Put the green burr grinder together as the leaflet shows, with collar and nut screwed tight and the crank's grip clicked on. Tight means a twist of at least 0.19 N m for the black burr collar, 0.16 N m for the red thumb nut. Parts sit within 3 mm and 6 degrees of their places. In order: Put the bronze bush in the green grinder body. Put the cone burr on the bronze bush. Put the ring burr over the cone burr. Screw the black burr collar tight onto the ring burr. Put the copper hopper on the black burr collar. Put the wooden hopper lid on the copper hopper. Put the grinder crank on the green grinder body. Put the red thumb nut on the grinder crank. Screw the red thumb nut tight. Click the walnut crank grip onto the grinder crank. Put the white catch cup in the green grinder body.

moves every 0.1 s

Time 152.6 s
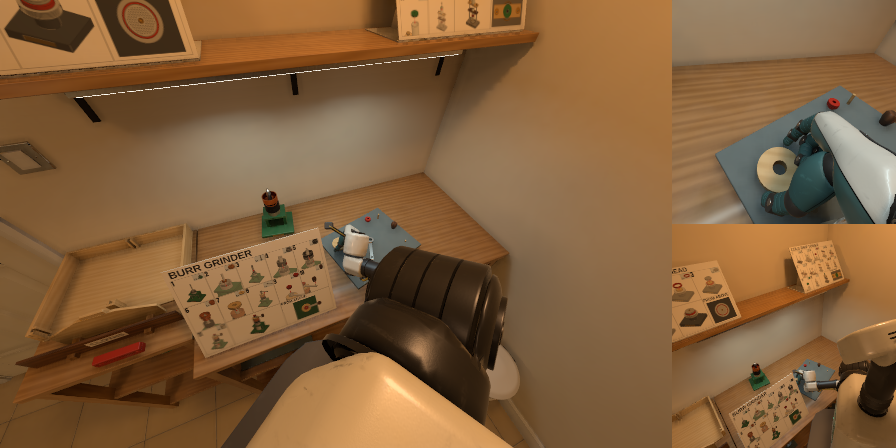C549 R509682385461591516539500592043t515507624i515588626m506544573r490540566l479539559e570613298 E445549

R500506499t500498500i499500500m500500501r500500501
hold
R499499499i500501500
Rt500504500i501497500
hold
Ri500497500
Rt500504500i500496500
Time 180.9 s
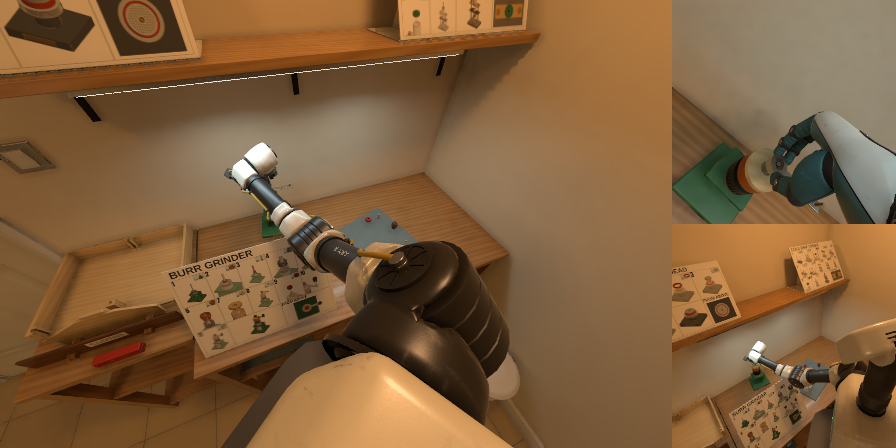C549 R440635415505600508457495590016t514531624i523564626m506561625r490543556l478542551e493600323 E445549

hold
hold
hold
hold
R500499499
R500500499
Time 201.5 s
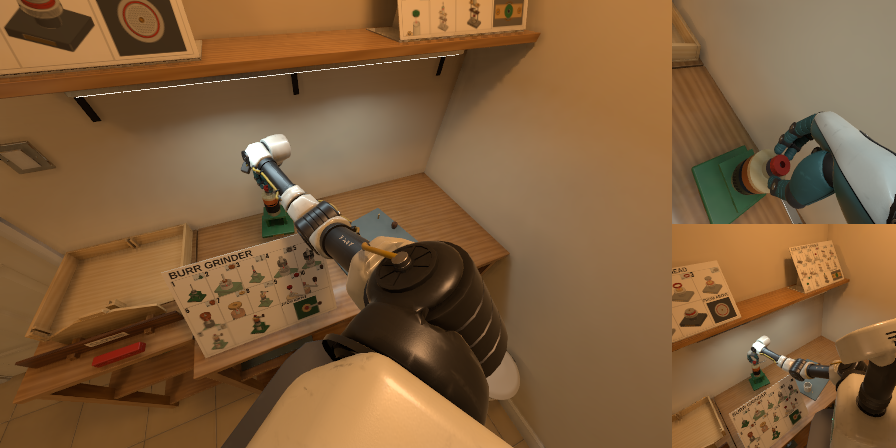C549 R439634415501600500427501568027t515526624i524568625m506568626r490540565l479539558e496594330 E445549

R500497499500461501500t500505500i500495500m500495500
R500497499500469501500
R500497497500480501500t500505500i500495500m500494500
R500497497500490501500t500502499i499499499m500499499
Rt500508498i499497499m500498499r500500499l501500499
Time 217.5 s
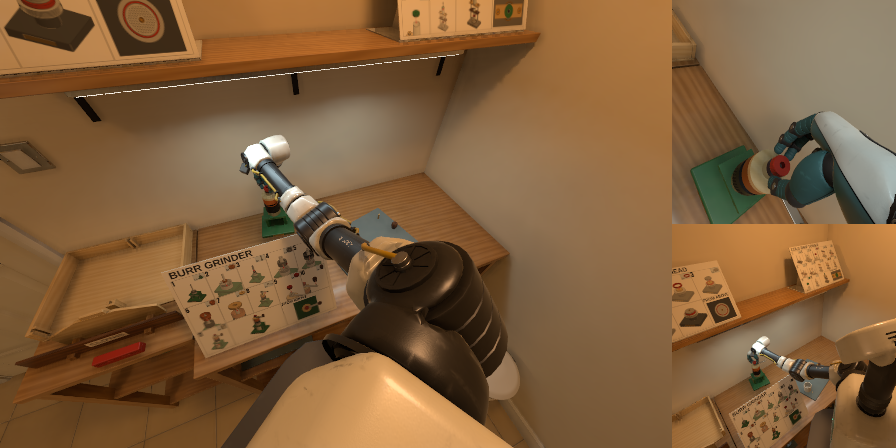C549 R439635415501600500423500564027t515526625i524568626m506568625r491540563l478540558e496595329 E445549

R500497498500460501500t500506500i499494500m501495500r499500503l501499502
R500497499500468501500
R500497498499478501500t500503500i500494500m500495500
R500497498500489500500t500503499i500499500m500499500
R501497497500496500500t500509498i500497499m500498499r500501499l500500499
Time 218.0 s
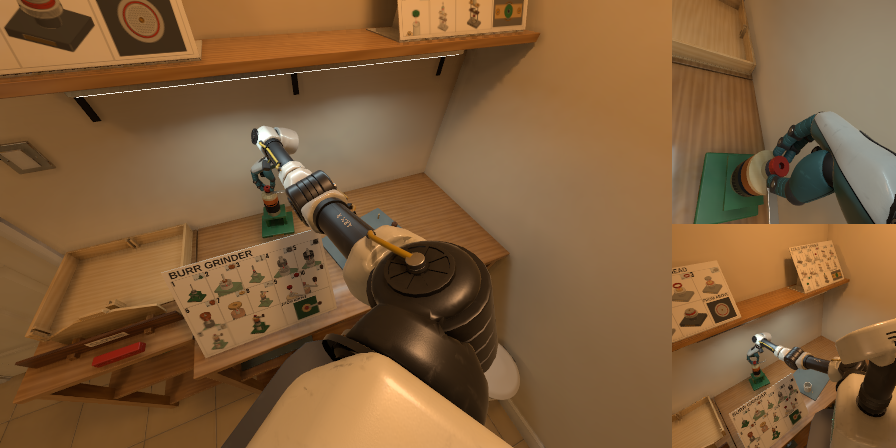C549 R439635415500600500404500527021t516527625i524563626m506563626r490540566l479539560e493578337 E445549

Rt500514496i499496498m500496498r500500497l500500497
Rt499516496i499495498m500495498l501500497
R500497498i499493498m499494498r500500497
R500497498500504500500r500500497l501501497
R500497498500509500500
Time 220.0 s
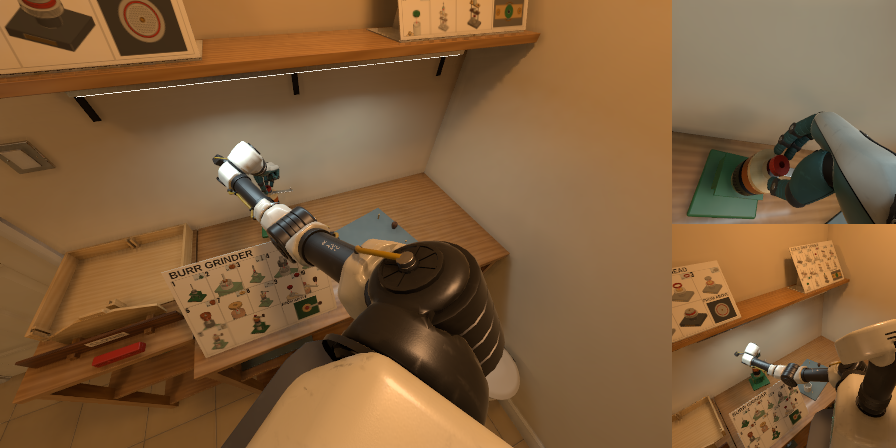C549 R440635415500600500500500600028t515524625i524567626m506569626r490541557l478540552e483592323 E445549

R501498499500453500500t500500499l501499503
R500497499500452500500m500499500r500501504l501498503
R499497499500452501500r500500504l500499504
R499498498500452501500t500501500l500500504
R499497498500455501500
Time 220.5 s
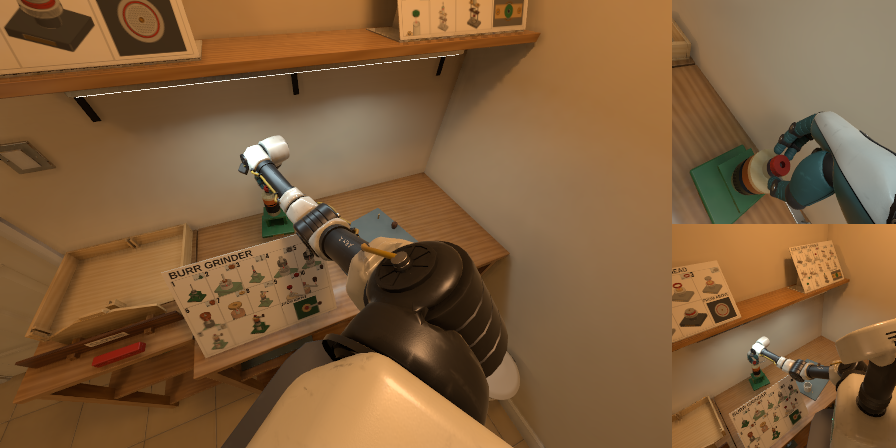C549 R439635415501600500426501567028t515525624i524568626m506568625r490541563l478539558e496595329 E445549

R500497498500458501500t500504500i499494500m500495500r500500504l500500502
R500496499500466501500t500505500
R500497498500476501500i500494500m500495500
R500497498500491501500t500501499i500498499m500499499
R501497497500507500500t500507498i500497498m500498498r500500499l501500499
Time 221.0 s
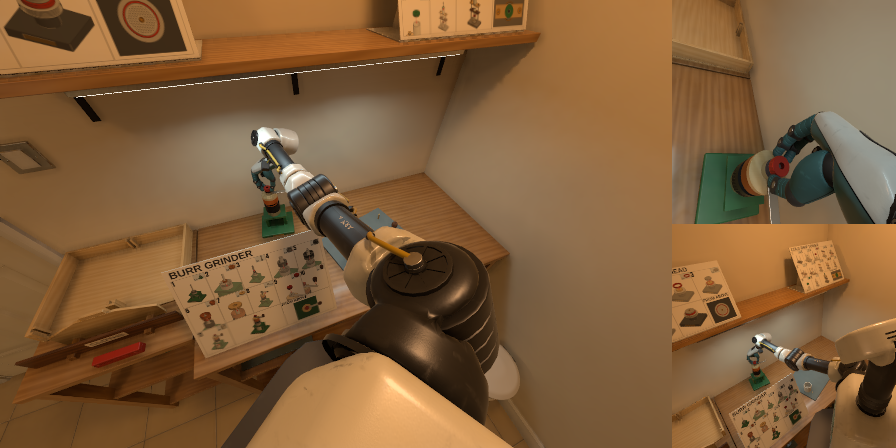C549 R439635415500600500405500532021t516527624i524563626m506563625r490541566l478539559e494581336 E445549

R501497497500522500500t500512497i499495498m500496498r500500497l501501497
R501497497500533500500t500514496i499494498m500495498
R501497498500540500500t501512497r500500497
R501497498501544500500i499493498m500494498r500500497l500500498
R500497498501547500500t502511497l500500498
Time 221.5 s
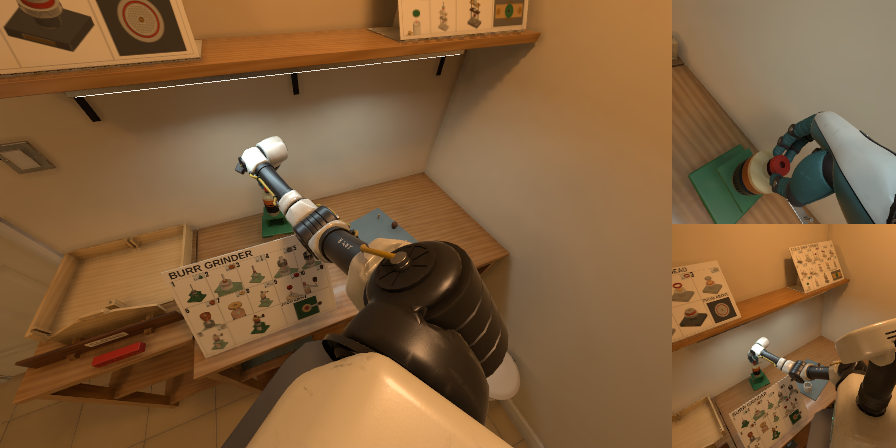C549 R439635414500600500443500582018t514530624i525563625m506564625r491541562l479540555e496596328 E445549

R500497498500547500500i498493498r499500497l500501498
R501497498500548500500r499500497l500501498
R501497498500548500500
R501497498501542499500t501506499i499496499m500497499r500500499
R501497498501531499500t499500500i501500500m500501500r501500502l500499501
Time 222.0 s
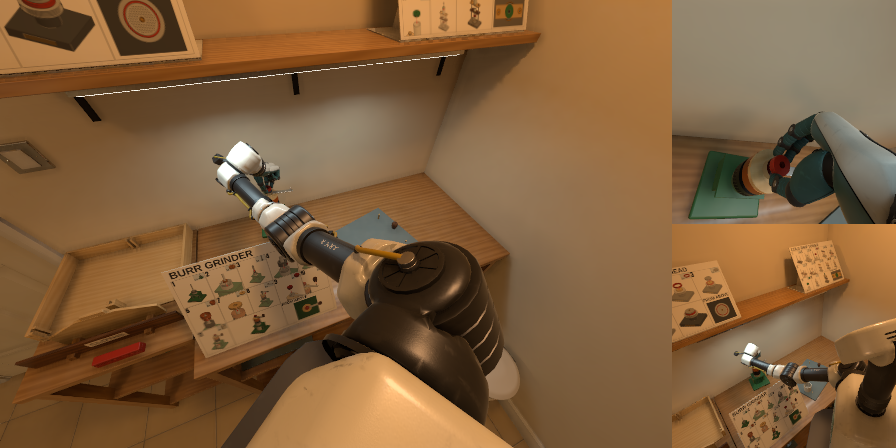C549 R440635415499600500514500599019t515529624i524563625m506563625r490540559l478541553e483591323 E445549

R501497498500516499500t500498500i501502500m500503500
R501497498500500500500t500497500i500503500m500503500
R501497498500482500500
R501499498500466500500
R501498499500456500500i500502500m500501500r499500502l501500502
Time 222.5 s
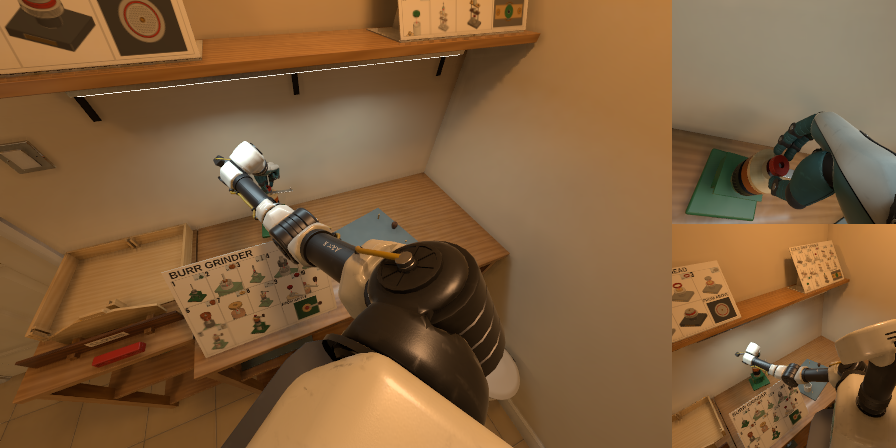C549 R440635415500600500495500600025t514526624i524566625m506567625r491540561l478540554e485593323 E445549

R500498498500453500500t501500500l501499504
R500498498500452500500i499501500
R500498498500452500500r500500502
R500497499500453501500r500500502l500500502
R499497499500455501500r500500502
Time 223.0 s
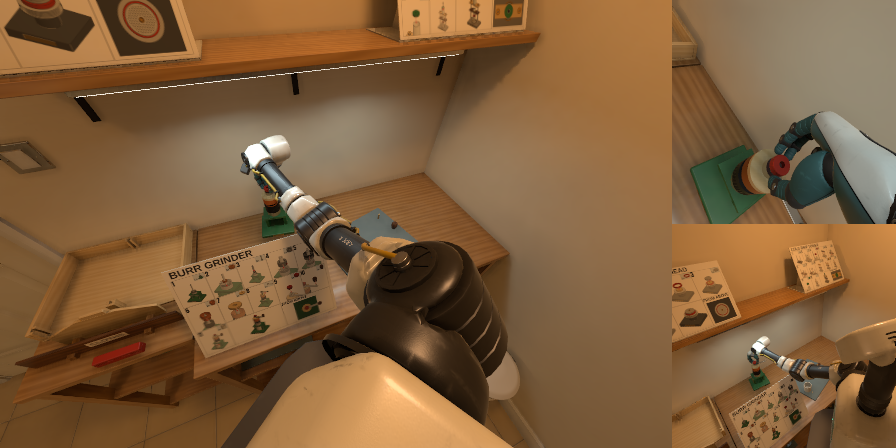C549 R439635415501600500428500569026t515526624i524568625m506568625r490540564l479539558e496595329 E445549

R500497498499460501500t500504500i500495500m500495500r500500502
R500497498499469501500
R500497498500480501500t500504500i500495500m500495500
R500497497500496501500t500501500i500499500m500500499
R501497497500512500500t500507498i500498499m500499499r500500499l500500499
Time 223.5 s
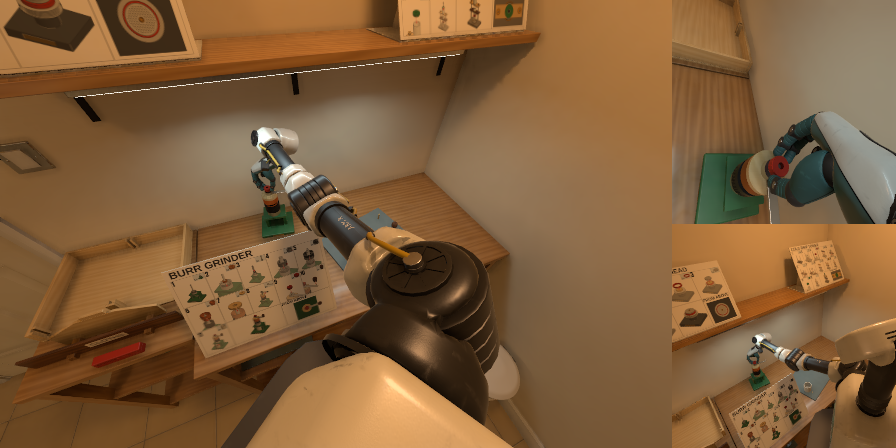C549 R439635415500600500405500531021t515527625i524564626m506563625r490540566l479539559e494581336 E445549

R501498497500526500500t501512496i499496498m500497498r500500497l501500497
R500498497500535500500t501513496i499494498m500495498
R500497497500542500500t502512497i499493498r500500497
R500497497500545500500r500500497l501500497
R500497498501547500500
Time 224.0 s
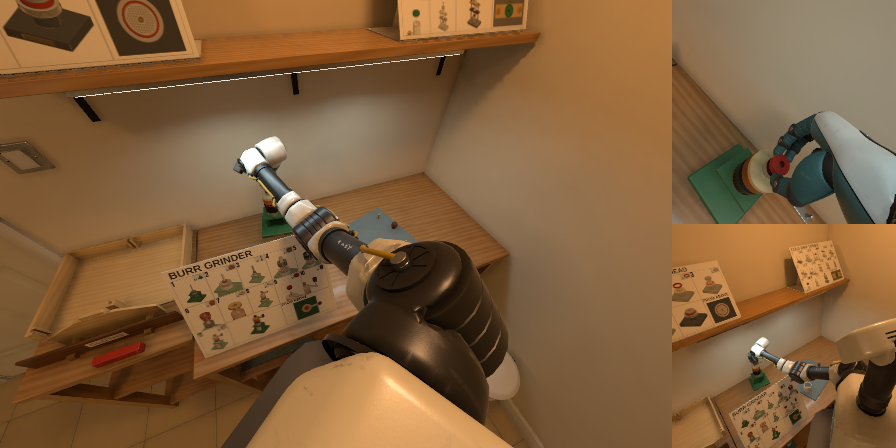C549 R440635414500600499447500585018t514530624i524564625m507563624r490540561l479539555e495597327 E445549

R500497498501548500500t503511497m499495498r500500497
R500497498501548500500t504511497r500500497l500500498
R500497498500547499500t503509498i499494499m500495499
R500497498500539499500t501504499i499498499m500498499r500501500l500500499
R500497498501527499500t499499500i500501500m501501500r500500502l500500501
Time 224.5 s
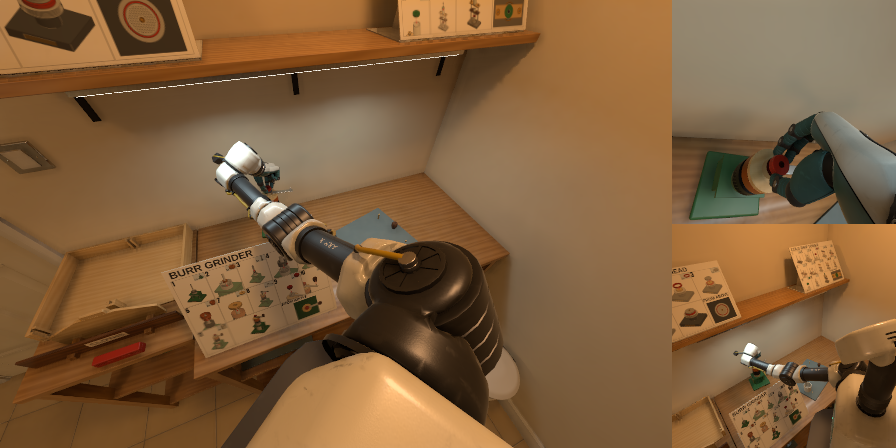C549 R440635415500600500522500598019t514529624i524564625m506563624r490540559l479539553e482590323 E445549

R500497498501510499500t499497500i500503500m500503500
R501497498500495500500t500498500m500503500
R501497498500477500500m500502500
R501498499500463500500i500501500l501500501
R501498499500455500500t501499500m500501500r500500502l500500502
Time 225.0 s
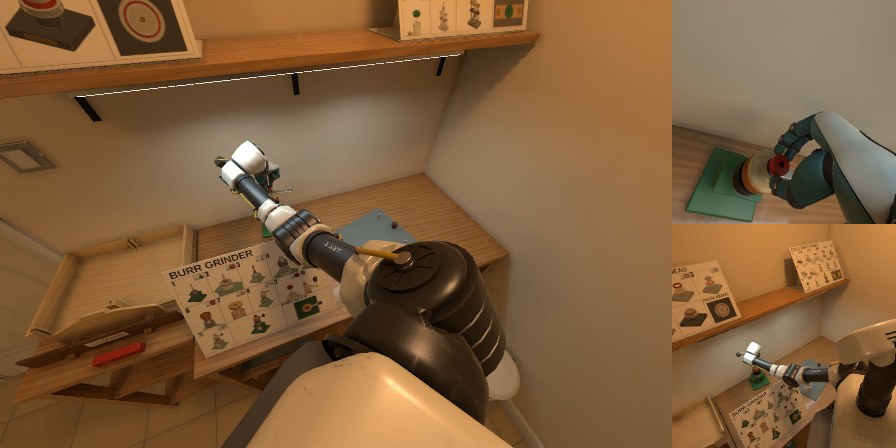C549 R440635415500600500490500600024t513527624i524567625m506566624r491540561l479539555e486594323 E445549

R500498499500453500500i500501500
R500498498500452500500m500501501r500500502l500500502
R500498498500452500500m500501501r500500502l500500502
R500497499500454501500
R500497499500457501500t501500500r500500502l500500502
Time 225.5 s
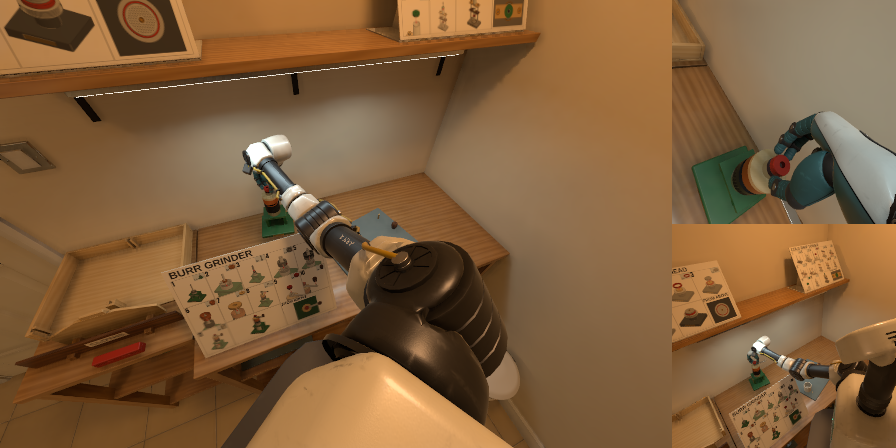C549 R439635415501600500420500559026t514526624i524568625m506568625r491540564l479539558e497594330 E445549

R500497499500463501500t501504501i500495500m500495500r499500502l500500502
R500497498499472501500
R500497497499482500500t500499500i500495500m500495500
R500497497500491500500t500503499i499499500m500499500
Rt500508498i499497499m500498499r500501499l501500499
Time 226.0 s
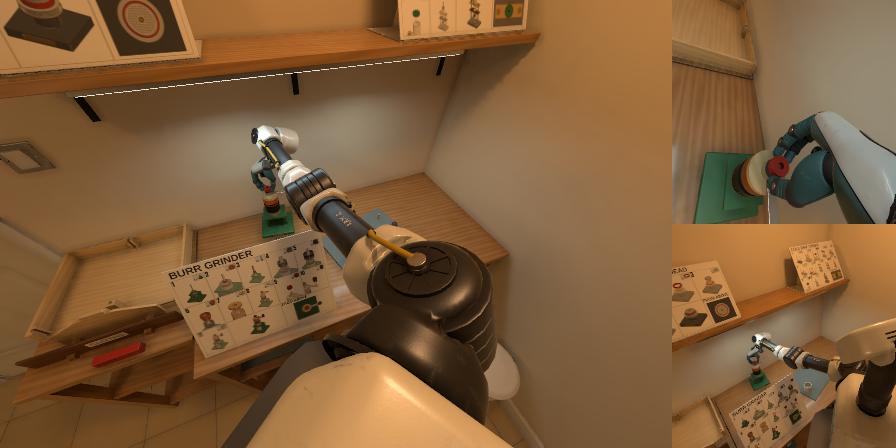C549 R439635415500600500404500526022t515526625i524563626m506563625r490540566l478539559e492577337 E445549

Rt501514497i499496498m500496498r500500497l501500497
Rt501514496i499495498
R500497497500502500500t501514496i499493498m500495498r500500497
R500497497500506500500r500500497l501501497
R500497497500513500500t501513497
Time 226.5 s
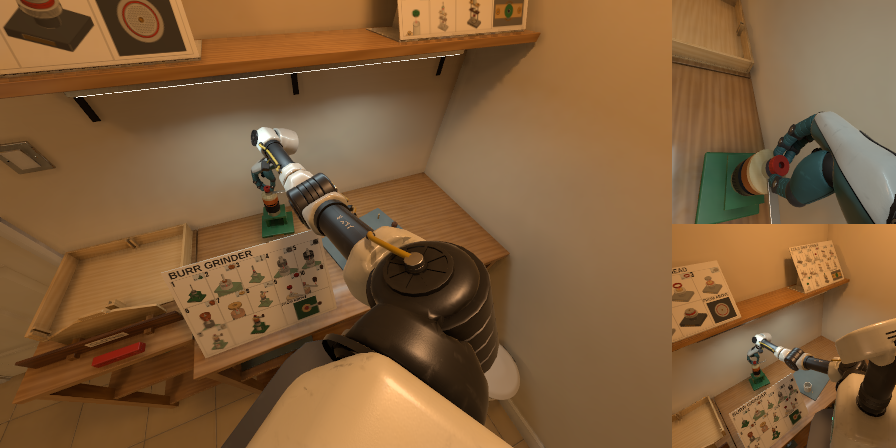C549 R439635415500600500405500532019t514529624i524563625m507562625r490540561l479539555e493580336 E445549

R501497497500524500500t502513497m499495498r500500497
R501497497501534500500r500501497l500500498
R501497497501540500500
R500497497500544500500
R500497498500547500500r500501498l500501499
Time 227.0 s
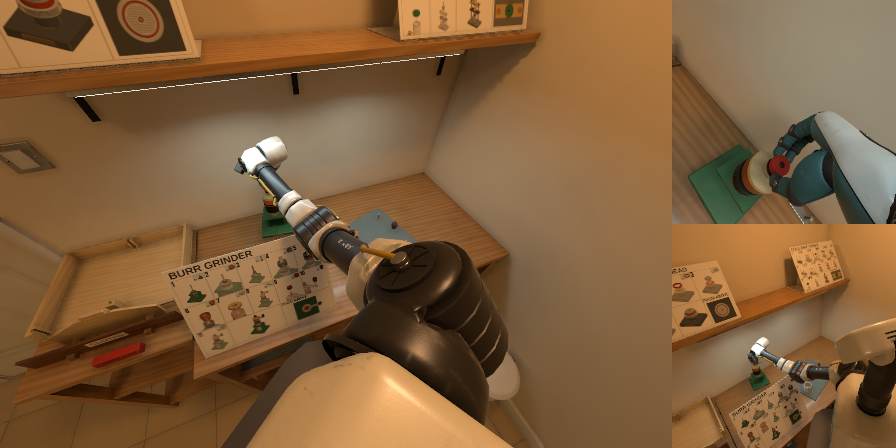C549 R439635414500600499445500583018t514529624i524563625m506563625r490541558l479540553e496596328 E445549

R500498498500548500500
R500497498501549500500
R500497498501547499500t503512497r500501499l500501499
R500497498500540499500t501506499i500497499m500497499
R500497498500530499500t500499500i500501500m500501500r500500501l500500501
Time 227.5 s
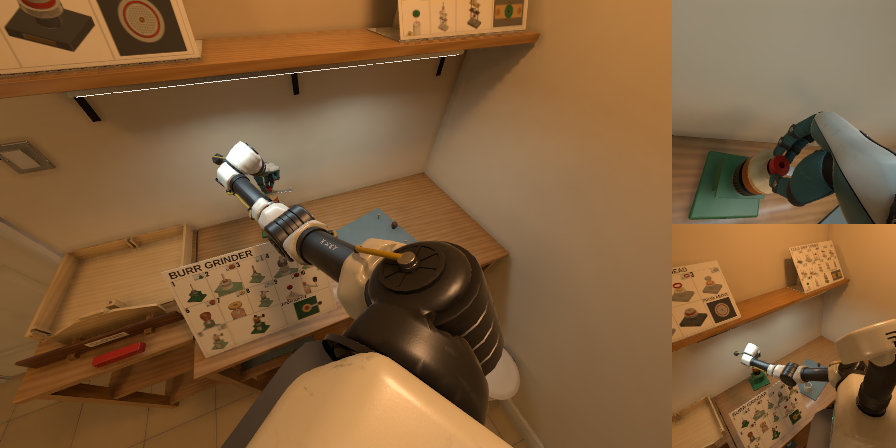C549 R440635415499600500520500598019t514528624i524563625m506563625r490542556l478541551e482591323 E445549

Rt500498500i500503500m500503500r500499501l500499501
R501497498500498499500t501497500i500504500m500504500
R502498498500480499500
R502498498500465500500i500502500m500502500
R502499498500456500500r500500502l500500502
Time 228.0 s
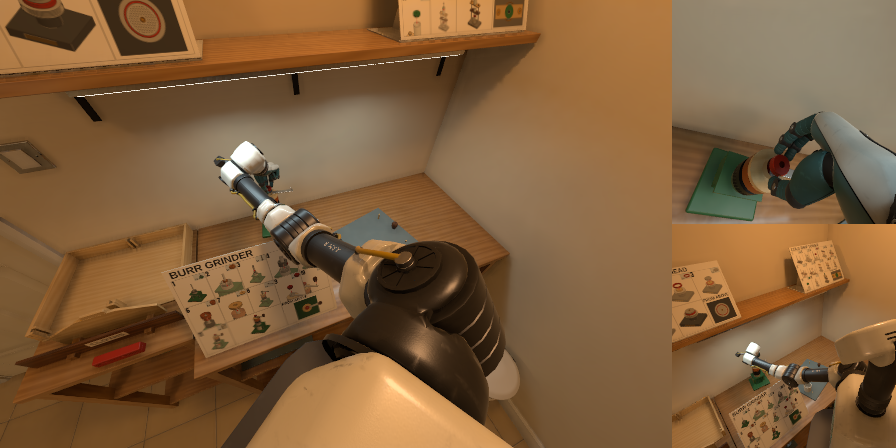C549 R440635415500600500493500600027t514525624i524567625m506567625r490541558l478540552e485594323 E445549

R500498499500453500500m500501500r500501504l501500503
R500498499500452500500t501500500r500499506l501499503
R500497499500452501500r500499504l501498503
R500498498500454501500r500498503l501498503
R500497499500456501500r500500502
